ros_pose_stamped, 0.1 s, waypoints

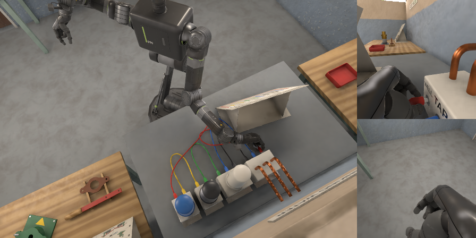R 277 -443 1209, 42 39 -82, 31 -91 -28, 16, tips 15 25 124, 15 69 126, 7 44 74, -10 40 66, -22 39 60. L 283 719 887, 17 69 -70, 78 -53 -34, 2, tips 11 -36 124, 15 -60 126, 6 -45 62, -10 -43 56, -22 -41 51. Base. Camera 762 541 2089, -34 -24 -91, -45 89 -6
right_pose: {position: {x: 0.2767, y: -0.4425, z: 1.2089}, orientation: {x: -0.947, y: -0.117, z: -0.241, w: 0.175}}
right_gripper: {position: 0.0161}
right_thumb: {thumb_x: 0.0150, thumb_y: 0.0252, thumb_z: 0.1243}
right_index: {index_x: 0.0148, index_y: 0.0689, index_z: 0.1257}
right_middle: {middle_x: 0.0067, middle_y: 0.0438, middle_z: 0.0743}
right_ring: {ring_x: -0.0101, ring_y: 0.0402, ring_z: 0.0659}
right_little: {little_x: -0.0217, little_y: 0.0393, little_z: 0.0595}
left_pose: {position: {x: 0.2832, y: 0.7187, z: 0.8875}, orientation: {x: -0.841, y: -0.377, z: -0.238, w: 0.306}}
left_gripper: {position: 0.0018}
left_thumb: {thumb_x: 0.0107, thumb_y: -0.0357, thumb_z: 0.1244}
left_index: {index_x: 0.0155, index_y: -0.0602, index_z: 0.1257}
left_middle: {middle_x: 0.0065, middle_y: -0.0448, middle_z: 0.0623}
left_ring: {ring_x: -0.0098, ring_y: -0.0429, ring_z: 0.0561}
left_little: {little_x: -0.0216, little_y: -0.0415, little_z: 0.0509}
base: {forward: 0.0000, left: 0.0000, turn_left: 0.000}

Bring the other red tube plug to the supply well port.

right_pose: {position: {x: 0.2774, y: -0.4414, z: 1.2092}, orientation: {x: -0.948, y: -0.117, z: -0.240, w: 0.174}}
right_gripper: {position: 0.0165}
right_thumb: {thumb_x: 0.0150, thumb_y: 0.0249, thumb_z: 0.1246}
right_index: {index_x: 0.0147, index_y: 0.0686, index_z: 0.1257}
right_middle: {middle_x: 0.0066, middle_y: 0.0439, middle_z: 0.0746}
right_little: {little_x: -0.0215, little_y: 0.0393, little_z: 0.0596}
left_pose: {position: {x: 0.2878, y: 0.7232, z: 0.8859}, orientation: {x: -0.843, y: -0.374, z: -0.238, w: 0.304}}
left_gripper: {position: 0.0000}
left_thumb: {thumb_x: 0.0207, thumb_y: -0.0777, thumb_z: 0.1004}
left_index: {index_x: 0.0245, index_y: -0.0202, index_z: 0.1017}
left_middle: {middle_x: 0.0063, middle_y: -0.0457, middle_z: 0.0615}
left_ring: {ring_x: -0.0101, ring_y: -0.0438, ring_z: 0.0551}
left_little: {little_x: -0.0214, little_y: -0.0420, little_z: 0.0505}
base: {forward: -0.0001, left: -0.0001, turn_left: 0.000}
